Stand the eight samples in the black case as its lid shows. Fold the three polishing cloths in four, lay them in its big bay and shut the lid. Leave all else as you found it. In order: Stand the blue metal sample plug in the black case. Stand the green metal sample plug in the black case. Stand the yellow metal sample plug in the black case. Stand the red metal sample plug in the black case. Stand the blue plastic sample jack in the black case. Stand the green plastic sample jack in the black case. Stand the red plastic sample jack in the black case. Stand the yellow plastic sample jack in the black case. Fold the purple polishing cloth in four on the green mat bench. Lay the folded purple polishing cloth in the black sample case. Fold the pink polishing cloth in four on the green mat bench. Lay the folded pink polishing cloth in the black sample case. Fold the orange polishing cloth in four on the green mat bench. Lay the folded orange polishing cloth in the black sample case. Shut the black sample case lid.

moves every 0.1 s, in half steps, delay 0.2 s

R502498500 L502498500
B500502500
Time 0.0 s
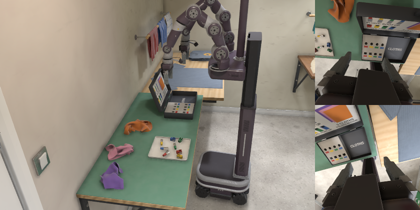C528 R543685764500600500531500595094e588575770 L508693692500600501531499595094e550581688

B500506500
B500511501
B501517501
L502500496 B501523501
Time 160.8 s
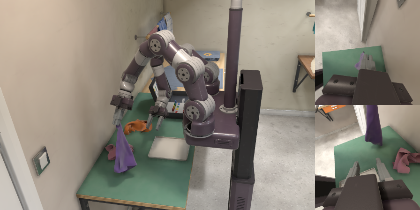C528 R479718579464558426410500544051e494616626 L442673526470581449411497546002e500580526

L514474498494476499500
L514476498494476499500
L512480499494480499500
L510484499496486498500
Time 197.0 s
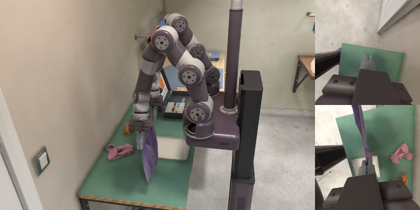C528 R483690557495598480402499521006e519574579 L470690497493594467402500521002e502573509

R502498504500500500500
hold
hold
hold
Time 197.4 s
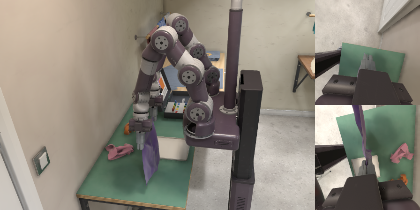C528 R483690557495598480402499521006e519574579 L470690497493594467402500521002e502573509

hold
hold
hold
hold
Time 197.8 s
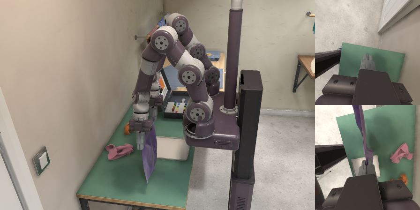C528 R483690557495598480402499521006e519574579 L470690497493594467402500521002e502573509

hold
hold
hold
hold
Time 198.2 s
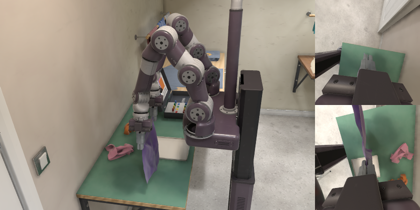C528 R483690557495598480402499521006e519574579 L470690497493594467402500521002e502573509

hold
hold
hold
hold
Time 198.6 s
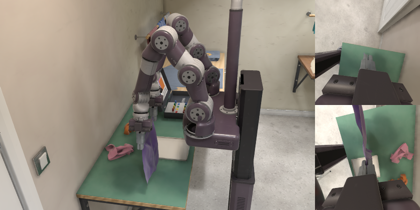C528 R483690557495598480402499521006e519574579 L470690497493594467402500521002e502573509

hold
hold
hold
hold
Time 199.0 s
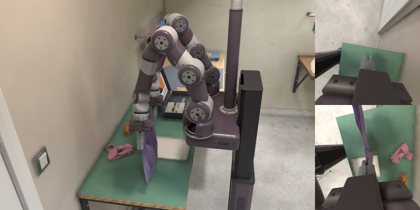C528 R483690557495598480402499521006e519574579 L470690497493594467402500521002e502573509

hold
hold
hold
hold
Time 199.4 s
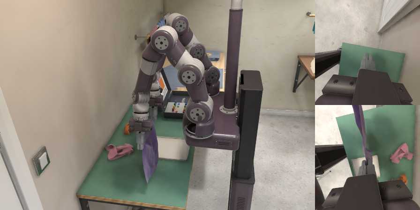C528 R483690557495598480402499521006e519574579 L470690497493594467402500521002e502573509

hold
hold
R479500509 L476500501
R452504516500500498500 L448502506
R424508523 L421506511
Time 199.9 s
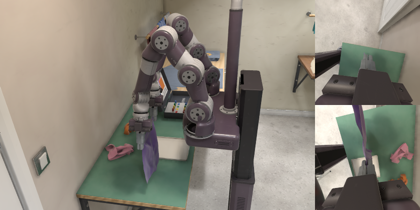C528 R480690558495598480402499521006e518575579 L467690498493594467402500521002e501573509

R409510529 L403510513
R409516529 L405516513496500502500
R420522526 L417520512
R440528519 L437528510
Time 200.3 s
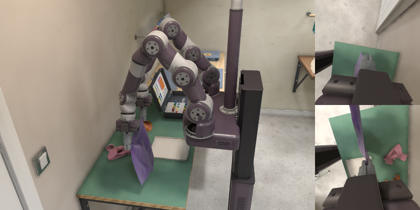C528 R464693562497598480402501521006e507582581 L451692501494594467402501521002e490579511

R461532515 L456534505
R495534507 L492536497
R524534501 L521534489
R542530497 L539530487
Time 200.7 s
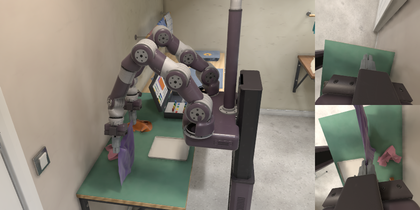C528 R455700563496598480402501521006e500589582 L442699503493594467402500521002e482586513

R548528494 L545528487498502500500
R548526494 L545528487
R548526494 L545528487
R548526494 L545528487
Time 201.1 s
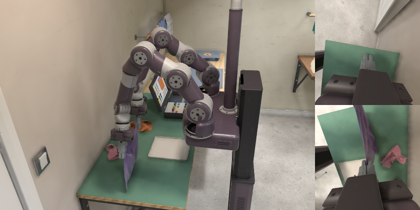C528 R463706562495598480402500521006e499590580 L450705501493594467402500521002e481588513

R548528494498500500500 L545526487
R546528495 L545528487
R546528495 L545530489
R546530497 L543532489
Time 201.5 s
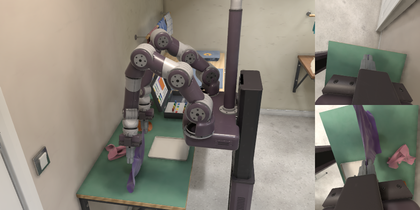C528 R472712560495598480402500521006e499591577 L459711499493594467402500521002e481591513

R544534497 L541534489
R542534497 L541534489
R542534497 L541534489
R542534497 L539534489
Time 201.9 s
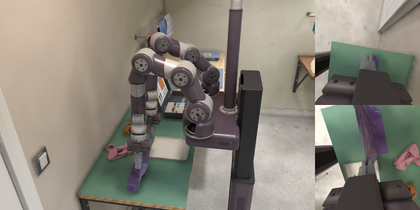C528 R480719558496598480402500521006e499596574 L467719497493594466402500521002e482596514

R542536497 L539536489
R542536499 L539536489
R540534499 L537534490
R534528500 L529528491500500500500
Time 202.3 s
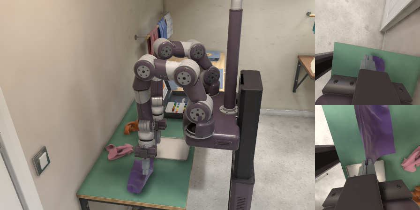C528 R488727556496598480402500521006e503603572 L475726495493594466402500521002e484603514

R526520501 L521520493
R517512504 L511510495
hold
L502500498
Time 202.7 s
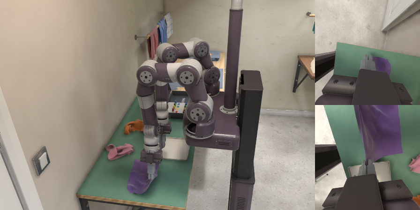C528 R493731555496598480402500521006e506607572 L480731494493594467402500521002e486608513

hold
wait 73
R516502502500500496500 L511504495498500498500
R528506501499500494500 L521508491495500495500
R536512498499500490500 L533512490495502493500
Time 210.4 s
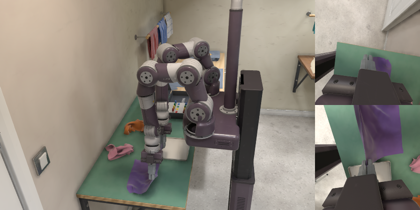C528 R494732555497598479402501521006e506607571 L480731494494594467402501521002e486608513

R542514497497500488500 L539514489495502491500
R546514497496500486500 L545514487495500489500
R542512497497502488500 L545514487497500488500
R534510498499502490500 L537510490497500490500
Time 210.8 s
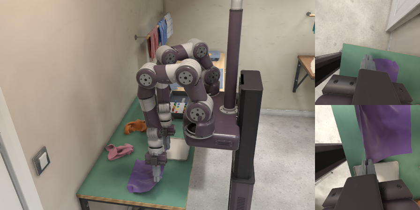C528 R501735554504597478402509520006e504610569 L488734492501594465403508521002e484611514

R526508501499500492500 L527508491
R519504504 L515504494496502496500
hold
hold
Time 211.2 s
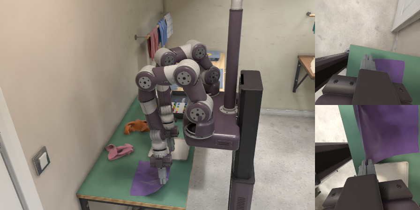C528 R506736552509597477403514521006e503612567 L493736491505593464403513521002e484614514

hold
hold
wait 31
R489496509500500502500 L488494499498500502500
R473492511500500504500 L474490503498500504500
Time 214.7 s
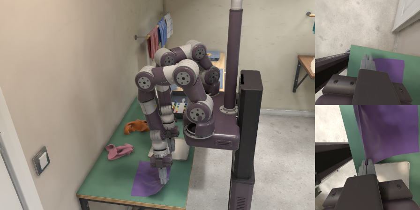C528 R506736553509597477403514521006e503612567 L494736491506593464403514521002e483614514

R459488515 L462490504498500504500
R452488516 L455490507
R448494518500502496500 L453494508498502498500
R446500518499502492500 L454500505495502493500
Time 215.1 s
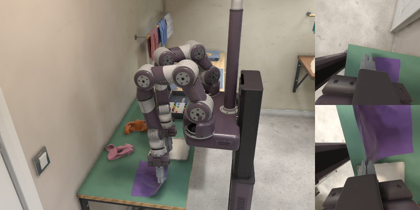C528 R499735554508597477403513520006e498610570 L488734492504593464403512520002e480611514

R446508517499500490500 L456508505495502491500
R448514516497500488500 L458514505495500489500
R452516518497502488500 L460516505495500489500
R454518518499502488500 L460520505495502489500
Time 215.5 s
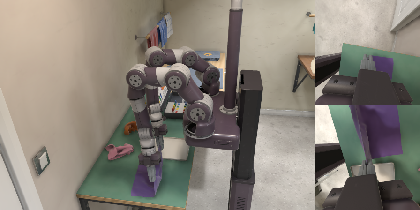C528 R486736556515596475404520520006e488613574 L477735495511592463404519520002e470613516

R456522517499500488500 L462524504495502489500
R460526517497500488500 L464526502495502489500
R463530514497500488500 L466530502495502489500
R467532514497502488500 L468532502495502491500
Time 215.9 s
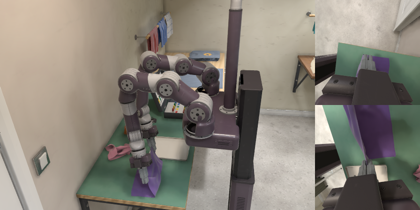C528 R478740558522594474406528520006e482621578 L470739496518591462406527520002e463619518

R469534514497502490500 L470534502495500491500
R471534513497500490500 L472534501495502491500
R475536511497500490500 L474536503495502491500
R479536507499500492500 L477536507497502490500
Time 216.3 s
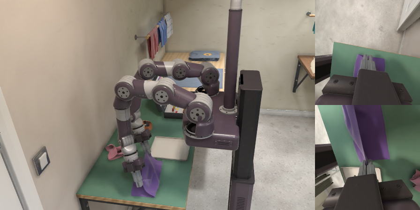C528 R470747560530591472409536519006e479632581 L463746497526588460408535519002e460629518

R483532506499502494500 L480532504497502492500
R489524505498502496500 L486522502498502496500
R494512503 L494510501
R498502502498500500500
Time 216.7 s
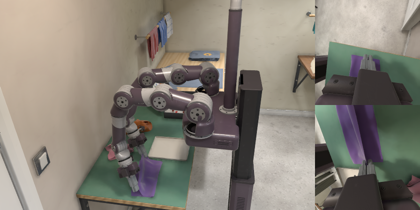C528 R466754562536589472411542519006e478643582 L459753498532585458411542519002e458638518

hold
hold
hold
hold
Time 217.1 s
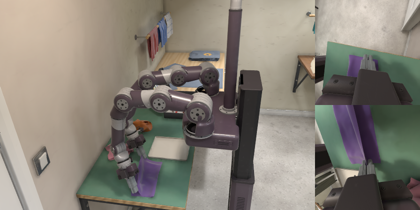C528 R465755562536589471411542519006e478644583 L458754498531585458411542519002e458639518

hold
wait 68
R498504502 L496502500
R494508503 L492508501
R489514505 L488514501
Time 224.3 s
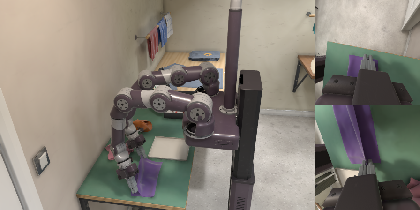C528 R465755562536589471411542519006e478644583 L458755498531585458411542519002e458639518

R487516506 L486516502
R489514505 L486514502
R492510503 L490508501
R496504502 L496504500
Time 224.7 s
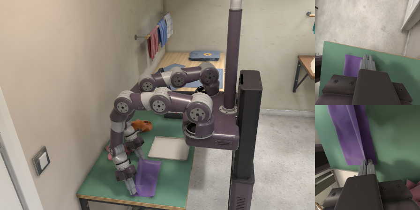C528 R462759563537589471411543519006e478649583 L455758499532585458411542519002e458643518

hold
hold
hold
hold
hold
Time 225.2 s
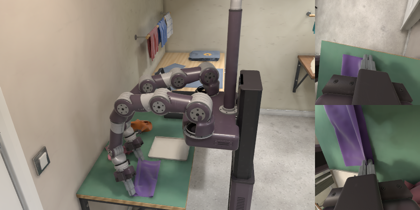C528 R461759563536589471411542519006e478651584 L454759499531585458411542519002e458644518

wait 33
R502498500500500500516 L500496498498500500520
R502496500 L500494498
R500496502 L498494500
R496494502 L496494500500502500500
R485488506 L483490496
R471480509500500502500 L471482491500500502500
